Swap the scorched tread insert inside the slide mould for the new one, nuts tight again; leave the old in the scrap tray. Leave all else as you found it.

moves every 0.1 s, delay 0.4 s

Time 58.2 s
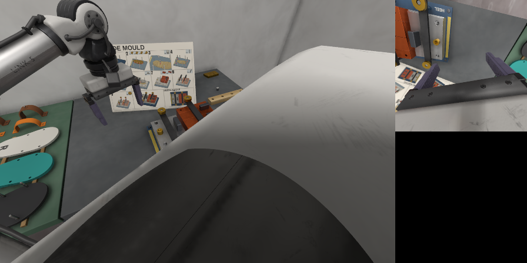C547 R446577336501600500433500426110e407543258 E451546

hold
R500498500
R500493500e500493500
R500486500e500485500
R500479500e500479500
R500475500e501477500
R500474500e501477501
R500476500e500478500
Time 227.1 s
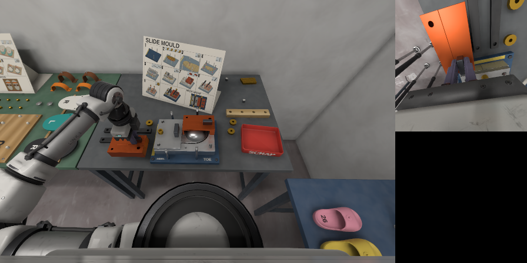C555 R439636327501600500503500600016e410581241 E500554

Re500501501
hold
R500503500
hold
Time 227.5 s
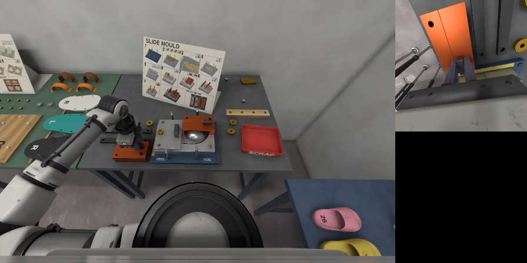C555 R439645327501600500503500600016e410585241 E500554

hold
hold
hold
R500490500
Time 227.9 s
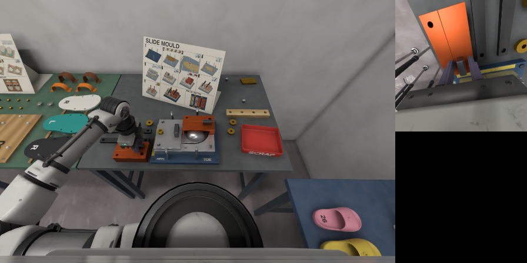C555 R439645328500600500503500600033e410585241 E500554

R502479500
R509469503
R519466506
R534471510e500484525
R547479514e502487536
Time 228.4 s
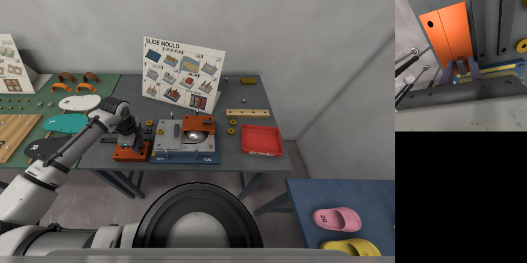C555 R439644327500600500503500600033e410584241 E500554

R555484516e505489545
R557485517e507490548
R557485517e511492551
R557484516
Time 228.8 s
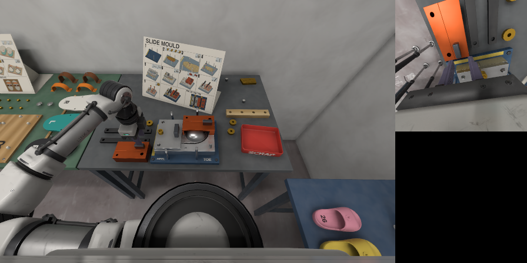C555 R450631330500600500503500600033e410578251 E500554

R557486516e519489552
R557486517e522487551
R555486517e526488550
R553486515e528490546
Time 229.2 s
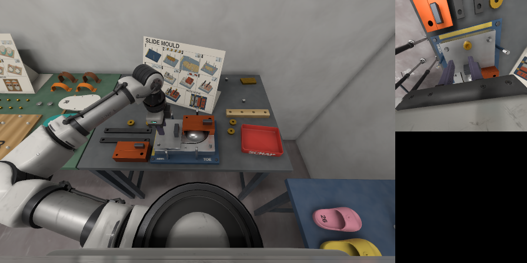C555 R473624337500600500503500600033e415574272 E500554

R545488513e525490537
R536492510
R524499507
R514507504
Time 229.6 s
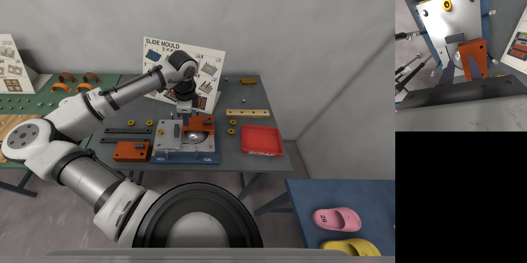C555 R497618343500600500503500600033e425568292 E500554

R506511502
R502510501
R500506500
R499504500
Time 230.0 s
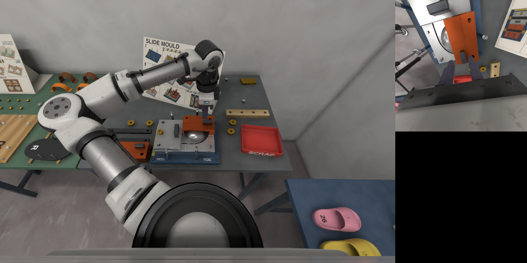C555 R510616347500600500503500600033e432567302 E500554

hold
hold
hold
R500508500
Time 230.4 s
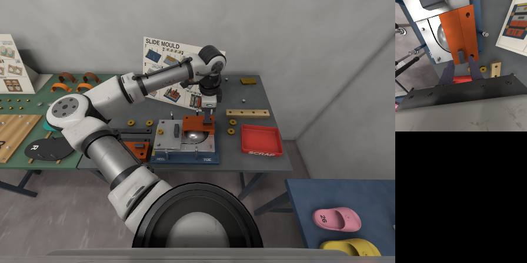C555 R511620347500600500503500600033e433569302 E500554

R500516499
R500522499e497509498
R500522500e500508500
R500518500
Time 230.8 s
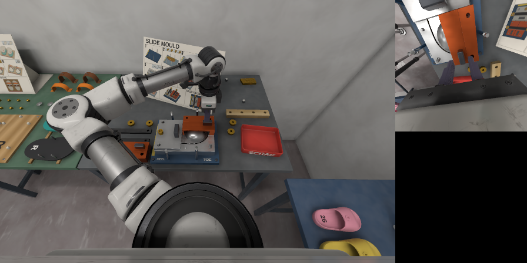C555 R511620347500600500503500600033e432570302 E500554

R500513500
R500506500
hold
hold
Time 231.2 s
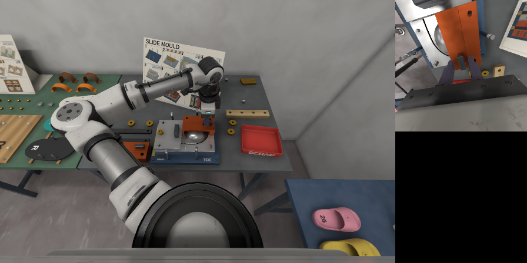C555 R511629347500600500503500600033e432574302 E500554

R500500500500500500467
hold
hold
hold
hold
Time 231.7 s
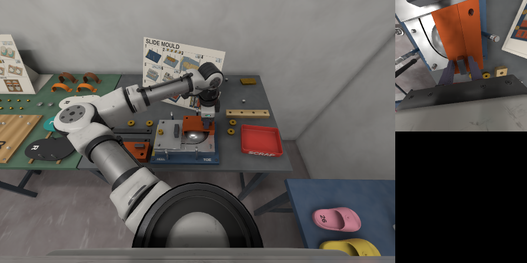C555 R511632347500600500503500600033e432575302 E500554

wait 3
R500492500
R500483500
R500469500
R499456500e501478500
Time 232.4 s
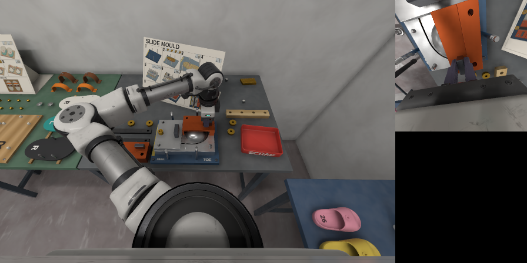C555 R511632347500600500503500600016e432575302 E500554

R496451503e501474499
R492455508e501476498
R482469518e498486496
R471484527e496493494
